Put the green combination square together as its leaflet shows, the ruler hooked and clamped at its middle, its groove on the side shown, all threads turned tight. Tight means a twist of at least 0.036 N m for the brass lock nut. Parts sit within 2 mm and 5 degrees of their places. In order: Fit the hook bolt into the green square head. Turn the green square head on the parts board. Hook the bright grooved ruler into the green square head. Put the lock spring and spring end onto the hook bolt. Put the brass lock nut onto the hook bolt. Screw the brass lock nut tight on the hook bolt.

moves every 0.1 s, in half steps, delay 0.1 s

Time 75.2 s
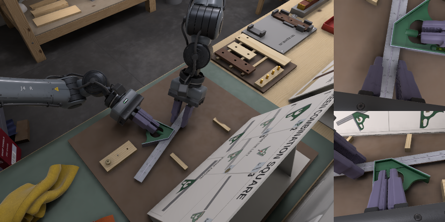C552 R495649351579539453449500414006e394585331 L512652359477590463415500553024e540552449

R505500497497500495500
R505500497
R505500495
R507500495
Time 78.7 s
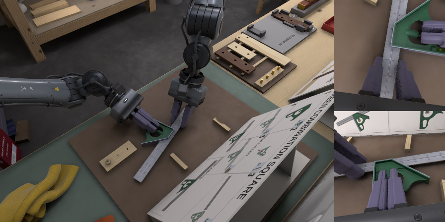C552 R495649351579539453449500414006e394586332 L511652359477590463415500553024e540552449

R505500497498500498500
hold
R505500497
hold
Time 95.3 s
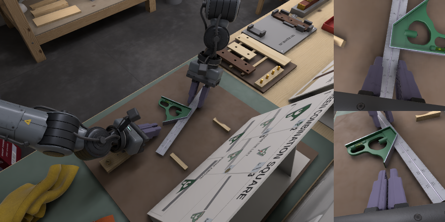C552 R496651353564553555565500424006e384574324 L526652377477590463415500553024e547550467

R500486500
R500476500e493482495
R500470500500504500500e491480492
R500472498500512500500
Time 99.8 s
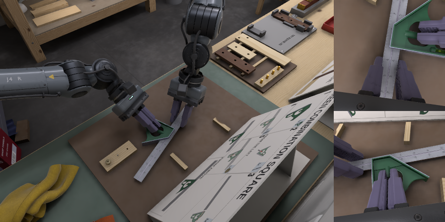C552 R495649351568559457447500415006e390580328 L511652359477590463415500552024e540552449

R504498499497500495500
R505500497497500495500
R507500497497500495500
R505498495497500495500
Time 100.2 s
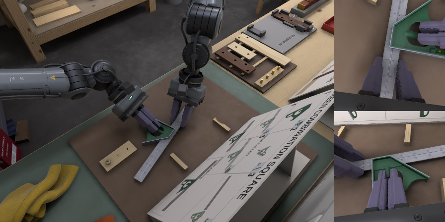C552 R496649351570556456447500415006e392578328 L511652359478590463415501552024e540552449

hold
hold
R505500497
hold
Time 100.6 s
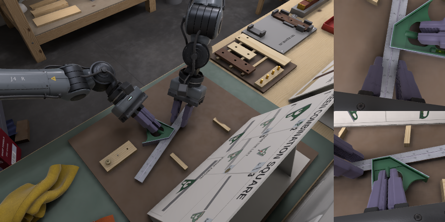C552 R496649351571555456447500415006e393577328 L512652359478590462415501552024e540552449

hold
R500498500500500500500
R497498504502500502500
R499500506507500507500
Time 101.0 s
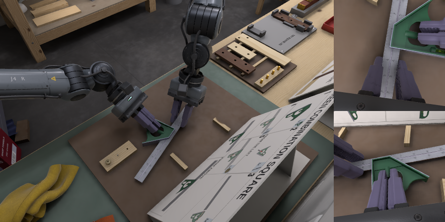C552 R495649351570556456447500415006e392578327 L511652359477590463415500552024e540552449

R497500506510500514500
R495500505512500521500
R497498504514500523500
R498498500516500525500
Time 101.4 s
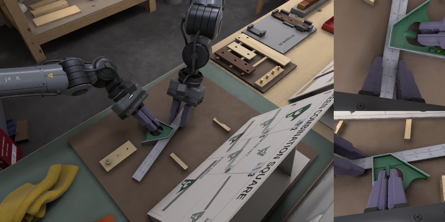C552 R495649353563567460447500415006e386588331 L511652359477590463415500553024e540552449

R498498498517500528500
R496500497514502523500
R498502498509502516500
R500502500504500509500
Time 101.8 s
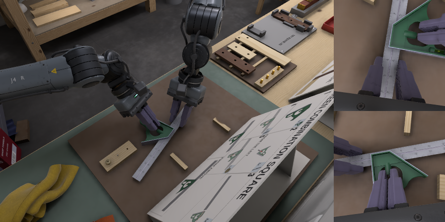C552 R494648352551580468446500416006e390597338 L511652359477590463415500553024e540552449

hold
hold
hold
hold
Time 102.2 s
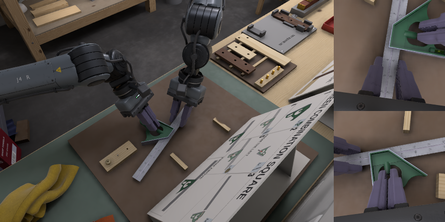C552 R494649352548582469447500415006e391598339 L511652359477590463415500553024e540552449

R504500499498500498500
R506500499497500493500
R507500497
R505500497
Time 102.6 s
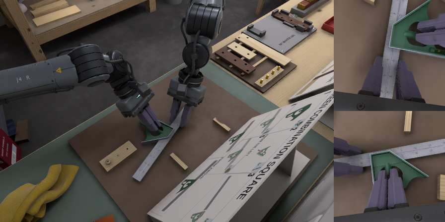C552 R495649352550580468446500416006e390597338 L511652359477590463415500553024e540552449

R507500497
hold
R502500498
R502502498498500500500
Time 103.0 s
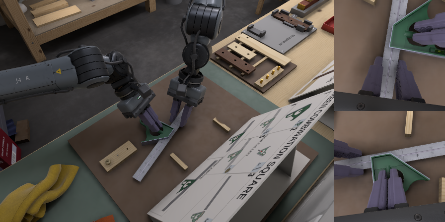C552 R496649352551580468447500415006e391597338 L511652359477590463415500553024e540552449

R500502498498500498500
R500502500497500495500
R502502500494500491500
R500502500490500486500
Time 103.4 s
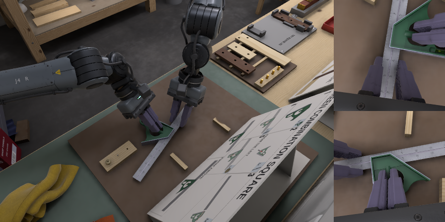C552 R496649352553578467447500415006e389595337 L511652359477590463415500553024e540552449

R498500500489500484500
R498500500489498482500e482468476
R500500502489498482500
R498500502489500482500
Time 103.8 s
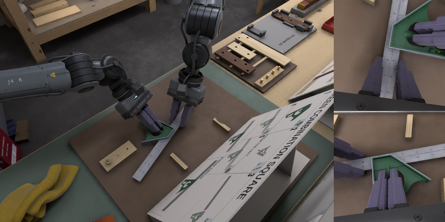C552 R496649352561569462447500415006e385591333 L511652359477590463415500553024e540552449

R498500500490500486500
R498498498494500491500
hold
R500500500498500498500
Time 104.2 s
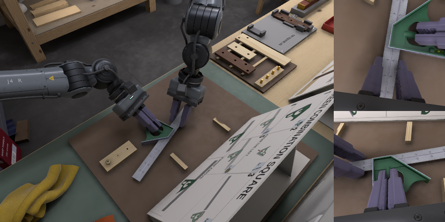C552 R496649352568559457447500415006e388583329 L511652359477590463415500553024e540552449

R502500500
hold
hold
R500500500
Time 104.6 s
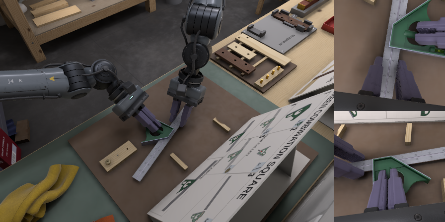C552 R496649352569559457447500415006e388583329 L511652359477590463415500553024e540552449

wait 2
R500498498
R501498496498500498500
R502498498499500496500
R502498498499500496500
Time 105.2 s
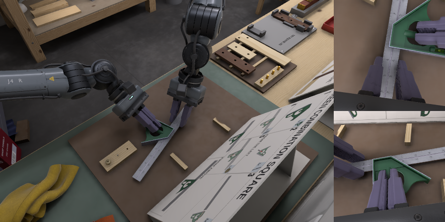C552 R496649351569558457447500415006e389582329 L511652359477590463415500553024e540552449

R502500500497500495500
R502500498497500495500
R502500498497500495500
hold
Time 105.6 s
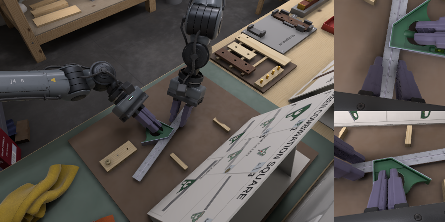C552 R496649351571555456447500415006e391580328 L511652359477590463415500553024e540552449

R500500500498500498500
hold
hold
R500500500500502500510
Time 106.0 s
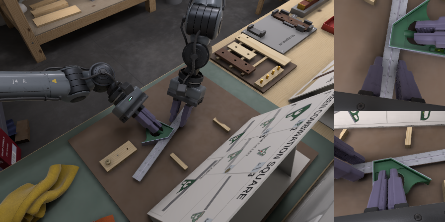C552 R496649351572553455447500415006e392580328 L511652359477590463415500553024e540552449

R500500500500500500505
R500500500500500500500
hold
hold
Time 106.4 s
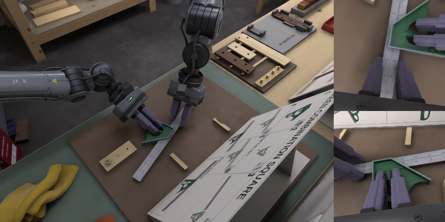C552 R496649351572553455447500415011e392580328 L511652359477590463415500553024e540552449

R498498502500498500500
R493496505
R491494506499498496500
R491496506495498493500
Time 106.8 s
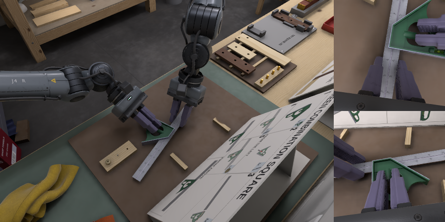C552 R496649352572553455447500415011e392579328 L511652359477590463415500553024e540552449

R493498503
hold
hold
R500500500500500500489
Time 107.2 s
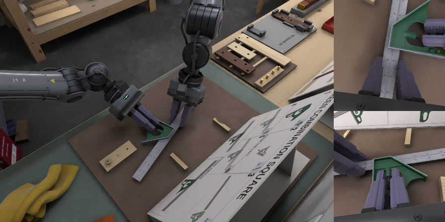C552 R494648352574550455448500415011e394577328 L511652359477590463415500553024e540552449

R500500500
hold
hold
hold
R502504500497500495500
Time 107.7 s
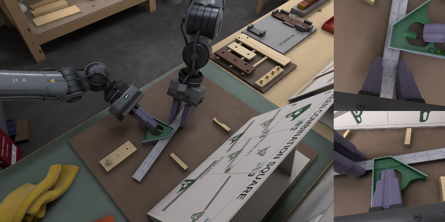C552 R494648352574550455448500414000e394577328 L511652359477590463415500553024e540552449

R500506498494500491500e527504509
R502504498494500491500
R503504496495502493500e514514511
R507502495497502495500
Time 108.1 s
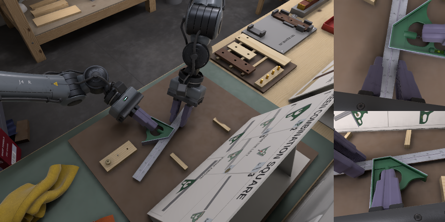C552 R494649352576545454448500414000e398578329 L511652359477590463415500553024e540552449

R507500497e491516504
R505500497e483518503
R502502498e486512501
R502500498e494506501
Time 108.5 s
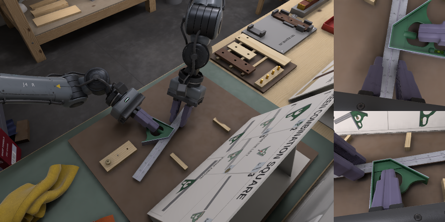C552 R495649351577543452448500415000e397582331 L511652359477590463415500553024e540552449

hold
hold
R498498502
R495494503
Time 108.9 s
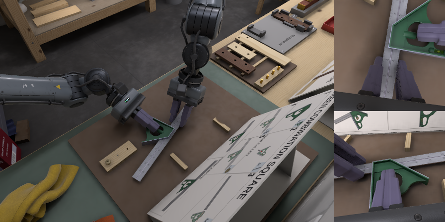C552 R496649351577542452447500415000e397582331 L511652359477590463415500553024e540552449

R493486505e488502498
R491478504502500500535e474508497
R486474499505500505500e457498488
R481474490510502512500
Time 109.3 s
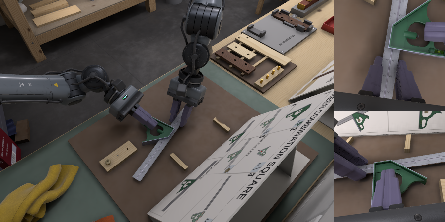C552 R494646352577544453448500415000e391582329 L511652359477590463415500553024e540552449

R483482485515504517500
R485492483517504517500
R485496481515504519500
R484496479515504519500
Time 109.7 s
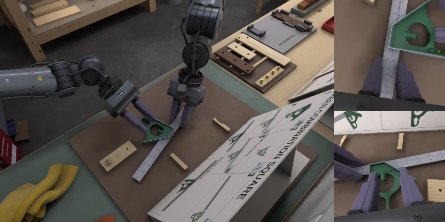C552 R490642349569557456445503417035e377585329 L511652359477590463415500553024e540552449

R482498476517504519500
R480502476516504521500
R482502476516504521500
R482500476516504521500
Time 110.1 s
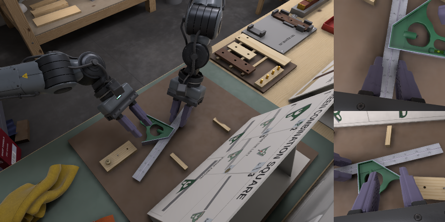C552 R487642345560570461442504419035e373593334 L511652359477590463415500553024e540552449

R482502476516504521500
R478502474522506526500e556484492
R475500471527506531500e566434461
R472494464530508536500e562386438
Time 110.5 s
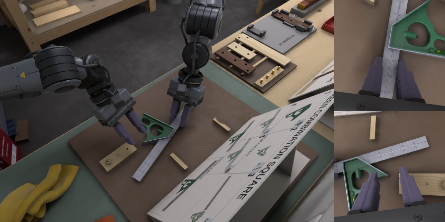C552 R481642339543586472438506422035e384592334 L511652359477590463415500553024e540552449

R465496459533510543500e558358438
R460494454534510545500e557358456
R460492454536510545500e561372477
R459492456538510546500e572388497
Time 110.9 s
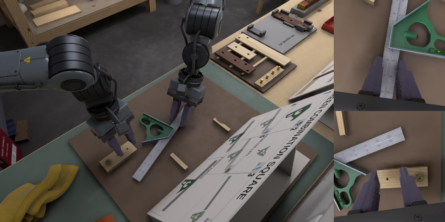C552 R473642330512599493431503428035e396564324 L511652359477590463415500553024e540552449

R466496463532508536500e572416509
R475502473524506527500e558448519
R483508485513504517500e544472514
R493510495505502507500e521488508
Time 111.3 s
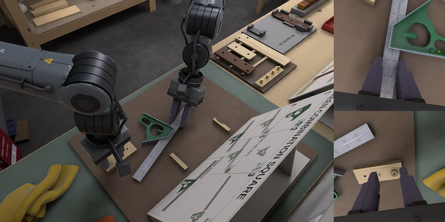C552 R467642323489599513426501432035e407552326 L511652359477590463415500553024e540552449

hold
hold
R500502500
hold
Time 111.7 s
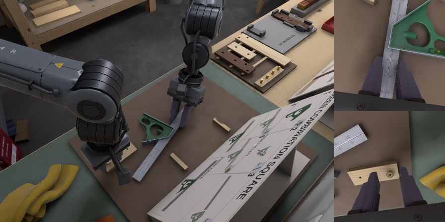C552 R466643322486598515426500433035e409551327 L511652359477590463415500553024e540552449

hold
R500504500500500500490
R498508502e502498498
R497514504e504496499
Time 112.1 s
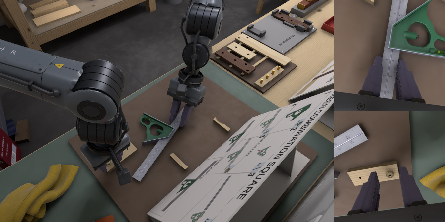C552 R466644322486598515426500433035e409551327 L511652359477590463415500553024e540552449

R497518504e504498499
R497522504e500502502
R497520504e502500500
R497516504e504496501
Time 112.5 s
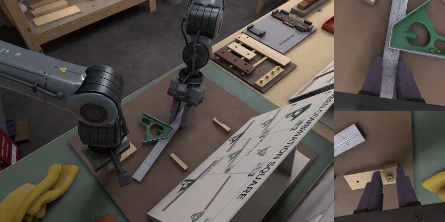C552 R465648323486598515426500433025e410550327 L511652359477590463415500553024e540552449

R500512502e504498501
R500508500e502500500
Re502494500
R500500500
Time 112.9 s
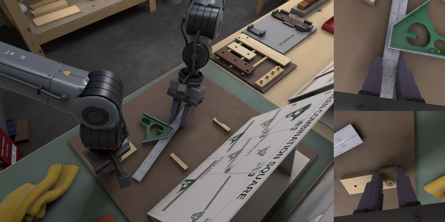C552 R465650323486598515426500433025e411550328 L511652359477590463415500553024e540552449

hold
hold
R500500500500500500475
hold
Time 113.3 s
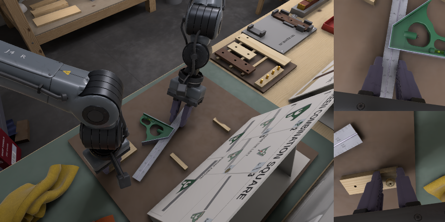C552 R465650323486598515426500433025e411549328 L511652359477590463415500553024e540552449

hold
hold
hold
hold
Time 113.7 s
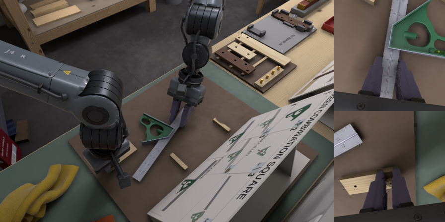C552 R465650323486598515426500433014e411549328 L511652359477590463415500553024e540552449

hold
hold
R500496500
R500492500e500486500
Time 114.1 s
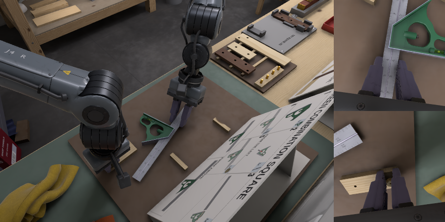C552 R465650323486598515426500433013e411549328 L511652359477590463415500553024e540552449

R502486502495498493500
R503484505488498486500
R505488505478496476500
R509494508472494466500
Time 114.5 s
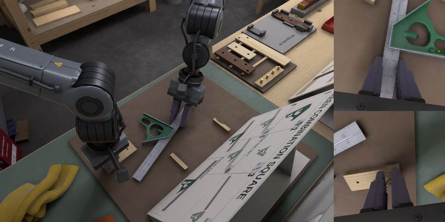C552 R466647324493599509427501432013e402545324 L511652359477590463415500553024e540552449

R512496512465492459500
R514496515460490454500
R513496517460490452500
R513494517462492452500e434518492
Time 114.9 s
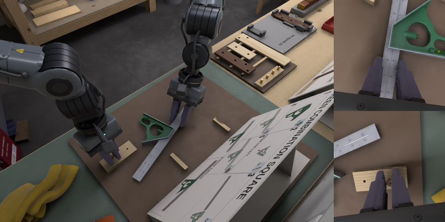C552 R468646327525595482432504426013e386547320 L511652359477590463415500553024e540552449

R511492516464492455500
R509492516465492459500e436548502
R508496514470492464500e434558504
R506496509475494471500e448552507
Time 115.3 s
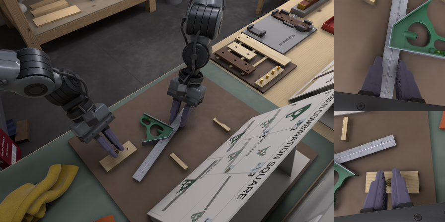C552 R470645330552577464438506422013e376552319 L511652359477590463415500553024e540552449

R505494507478496476500e470540507
R505496507480496478500e493536507
R505496507480494478500e504544509
R505496507478494476500e514558513
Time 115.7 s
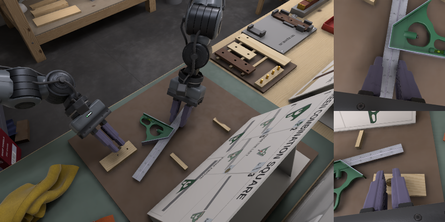C552 R472643333568557454442505419013e369564321 L511652359477590463415500553024e540552449

R504496509476494475500e521570518
R504496509476494473500e516578525
R504500509476496475500e509580530
R502506509478496478500e502574531
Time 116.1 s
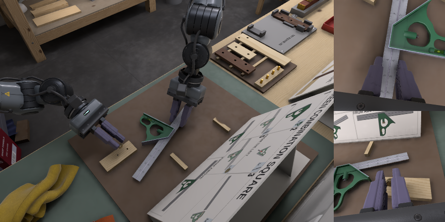C552 R472642335579536450445503416013e371579326 L511652359477590463415500553024e540552449

R503508507484498485500e498552524
R502510502e495530515
Re495512507
hold
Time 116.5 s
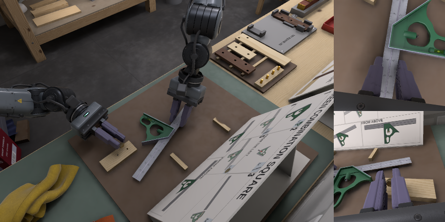C552 R472644336582524448446500416013e370587330 L511652359477590463415500553024e540552449

hold
hold
R502506500
R502512500500498500500e493510507
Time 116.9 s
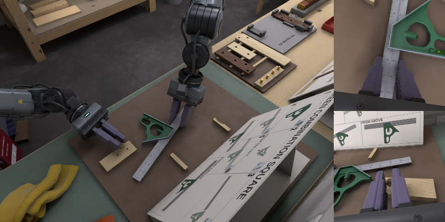C552 R472644336582524448446500416013e370587330 L511652359477590463415500553024e540552449

R502512500e488514508
R500508498e489510506
R500504500
hold
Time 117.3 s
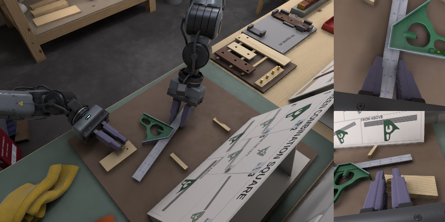C552 R473646336582524449447500415013e368589331 L511652359477590463415500553024e540552449

R500502500
R500502500500500500510
R500502500500500500506
hold
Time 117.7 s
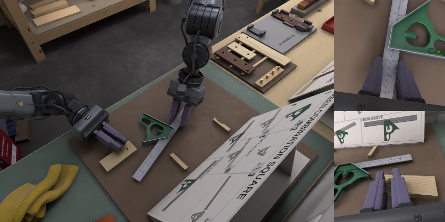C552 R473646336582524449447500415013e368589331 L511652359477590463415500553024e540552449

hold
hold
hold
R500500500502500502500
